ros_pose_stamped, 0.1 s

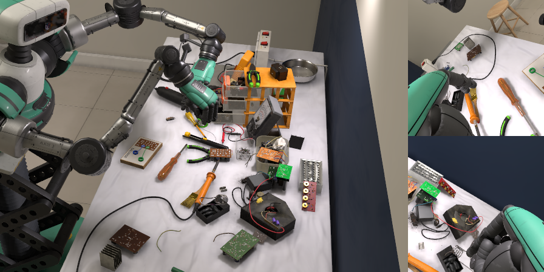R 631 -51 279, 0 0 -100, 98 -18 0, 0, tips 21 44 80, 18 47 124, 6 43 74, -10 40 66, -22 39 60. L 568 175 197, 1 -14 -99, 30 94 -13, 96, tips 15 12 123, 23 -106 124, 6 -106 125, -10 -40 67, -21 -39 60. Base. Camera 787 -1329 1181, -10 80 -59, 99 15 4
right_pose: {position: {x: 0.6308, y: -0.0508, z: 0.2795}, orientation: {x: -0.768, y: -0.640, z: -0.001, w: 0.001}}
right_gripper: {position: 0.0000}
right_thumb: {thumb_x: 0.0209, thumb_y: 0.0438, thumb_z: 0.0805}
right_index: {index_x: 0.0176, index_y: 0.0472, index_z: 0.1244}
right_middle: {middle_x: 0.0059, middle_y: 0.0435, middle_z: 0.0743}
right_ring: {ring_x: -0.0097, ring_y: 0.0403, ring_z: 0.0658}
right_little: {little_x: -0.0224, little_y: 0.0385, little_z: 0.0600}
left_pose: {position: {x: 0.5682, y: 0.1745, z: 0.1971}, orientation: {x: 0.153, y: 0.986, z: -0.068, w: 0.014}}
left_gripper: {position: 0.0960}
left_thumb: {thumb_x: 0.0151, thumb_y: 0.0123, thumb_z: 0.1230}
left_index: {index_x: 0.0233, index_y: -0.1056, index_z: 0.1243}
left_middle: {middle_x: 0.0062, middle_y: -0.1061, middle_z: 0.1253}
left_ring: {ring_x: -0.0097, ring_y: -0.0398, ring_z: 0.0666}
left_little: {little_x: -0.0213, little_y: -0.0394, little_z: 0.0600}
base: {forward: 0.0000, left: 0.0000, turn_left: 0.000}

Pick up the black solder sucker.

right_pose: {position: {x: 0.6307, y: -0.0507, z: 0.2799}, orientation: {x: -0.768, y: -0.640, z: -0.001, w: 0.001}}
right_thumb: {thumb_x: 0.0208, thumb_y: 0.0439, thumb_z: 0.0805}
right_index: {index_x: 0.0175, index_y: 0.0479, index_z: 0.1242}
right_middle: {middle_x: 0.0059, middle_y: 0.0433, middle_z: 0.0748}
right_ring: {ring_x: -0.0097, ring_y: 0.0403, ring_z: 0.0657}
right_little: {little_x: -0.0224, little_y: 0.0385, little_z: 0.0599}
left_pose: {position: {x: 0.5645, y: 0.2036, z: 0.2055}, orientation: {x: 0.158, y: 0.987, z: -0.022, w: 0.003}}
left_thumb: {thumb_x: 0.0150, thumb_y: 0.0120, thumb_z: 0.1231}
left_index: {index_x: 0.0231, index_y: -0.1056, index_z: 0.1242}
left_ring: {ring_x: -0.0098, ring_y: -0.0399, ring_z: 0.0666}
left_little: {little_x: -0.0211, little_y: -0.0395, little_z: 0.0601}
